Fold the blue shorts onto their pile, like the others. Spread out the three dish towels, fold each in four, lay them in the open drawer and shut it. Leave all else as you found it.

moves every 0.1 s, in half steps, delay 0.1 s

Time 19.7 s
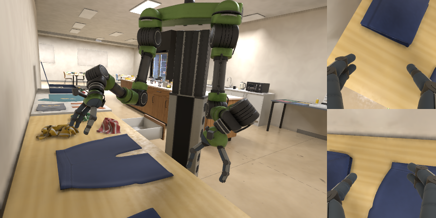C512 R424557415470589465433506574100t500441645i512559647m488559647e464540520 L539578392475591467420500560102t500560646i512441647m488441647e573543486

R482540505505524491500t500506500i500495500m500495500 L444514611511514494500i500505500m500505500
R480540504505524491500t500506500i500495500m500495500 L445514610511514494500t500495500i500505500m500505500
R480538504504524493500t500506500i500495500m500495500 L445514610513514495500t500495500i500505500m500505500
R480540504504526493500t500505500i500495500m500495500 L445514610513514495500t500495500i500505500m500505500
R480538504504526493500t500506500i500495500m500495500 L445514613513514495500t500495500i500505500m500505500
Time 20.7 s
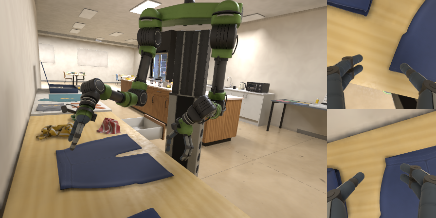C512 R416573416471594481461507592072t500456645i512545647m488545647e463539519 L519584434479596484432497573074t500547646i512455647m488455647e580542507

R472606504511502483500t500505500i500495500m500495500 L477568566516502479500t500495500i500505500m500505500
R471616506513498482500t500505500i500495500m500495500 L483576560516500477500t500495500i500505500m500505500
R472614504513496482500t500505500i500495500m500495500 L486576557517500475500t500495500i500505500m500505500
R478600507512496484500i500495500m500495500 L488568549515500478500t500495500i500505500m500505500
R482578505508498486500t500501500i500499500m500499500 L490552540512500484500t500495500i500505500m500505500
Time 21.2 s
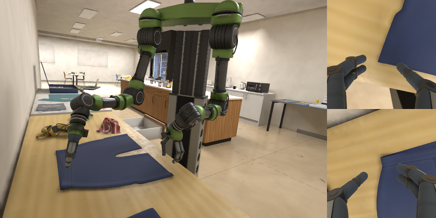C512 R411593417482598489463504593057t500464645i512538647m488538647e458537514 L514597447492600495433499574060t500539646i512462647m488462647e583542506

R490548505505498491500t500508498i500494499m500494499 L495534526507500490500t500493499i500505499m500505499
Rt500501500i500497500m500497500 Lt500498500i500502500m500502500
R500506503t500505500i500495500m500495500 Lt500492498i500507499m500507499
Rt500497501i500500501m500500501 Lt500501500i500500501m500500501
Ri500501500m500501500
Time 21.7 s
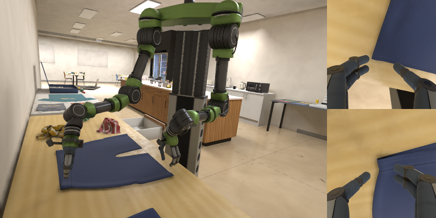C512 R409604417488599493462502592047t500469645i512532646m488532646e454534510 L513604453500600500433500574047t500532645i512468646m488468646e583543504

Lt500504501
Li500499500m500499500
hold
R503498500
hold
L503500500
hold
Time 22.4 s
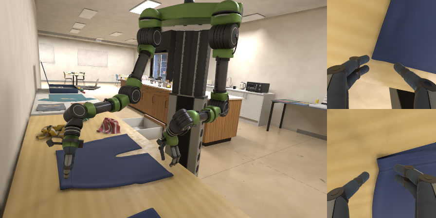C512 R409604417488599493462502592050t500466645i512533646m488533646e454534510 L513604453500600500433500574049t500534645i512467647m488467647e583543504

R500498500
hold
hold
hold
R501506501501500499500t500502500i500498500m500498500 L501506501500502500500t500499500i500501500m500501500
R500516503501498499500t500507499i500495500m500495500 L504516498500506500500t500496500i500503500m500503500
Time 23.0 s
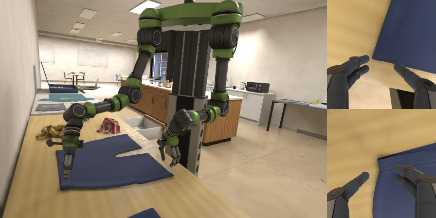C512 R409604417488599493462502592050t500466645i512533646m488533646e454534510 L513604452500600500433500574049t500534645i512467647m488467647e583543504

R499530504503494497500t500503500i500498500m500498500 L505528494500508500500t500494499i500505499m500505499
R499540504504492496500t500511498i500492499m500492499 L508540491500512500500t500497500i500504500m500504500
R497544503503492494500t500502500i500497500m500497500 L508546491500512500500t500496499i500504499m500504499
R497546503504492496500t500505499i500495499m500495499 L510548493500514500500t500488497i500509498m500509498
R499542504503494497500t500510497i500491498m500491498 L508544494t500498500i500502500m500502500
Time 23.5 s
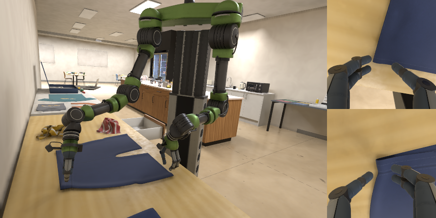C512 R408610417491599494459501591035t500475644i512527646m488527646e452533507 L514610451500600500437500578040t500529645i512472646m488472646e581543502

R499536504503494497500t500501500i500499500m500499500 L508536497500508500500t500493499i500507499m500507499
R502530504t500495502i500502501m500502501 L504530498t500505502i500497501m500497501
R500522503 L503524500
R501518501 L501518501i500496501m500496501
R501512501 L501514501
